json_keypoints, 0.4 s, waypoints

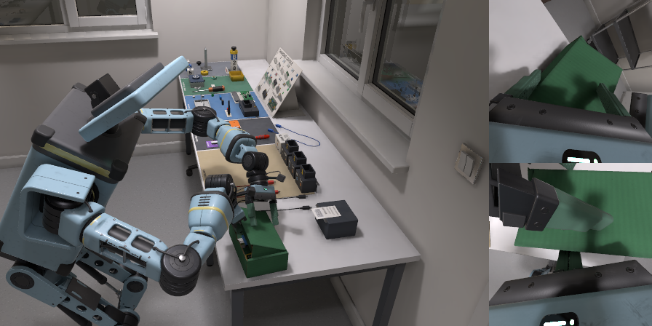R 518 -48 839, 27 17 -95, 52 -85 -1, 0. L 608 -34 854, 13 -70 -70, -67 -59 46, 108. Base. Camera 498 -1103 1746, 3 85 -53, 100 -3 1
{"right": {"points": [485.8, -69.2, 952.9, 512.7, -39.9, 839.2, 523.2, -57.1, 839.0]}, "left": {"points": [591.4, 50.1, 937.6, 564.9, -71.8, 883.4, 650.2, 3.1, 824.3]}, "base": [0.0, 0.0, 0.000]}

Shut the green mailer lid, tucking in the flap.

{"right": {"points": [451.7, -77.0, 970.9, 477.0, -45.3, 857.2, 490.2, -66.8, 857.0]}, "left": {"points": [570.7, 44.6, 927.4, 556.1, -73.5, 861.6, 651.9, 3.6, 826.3]}, "base": [-0.1, -0.5, 0.001]}
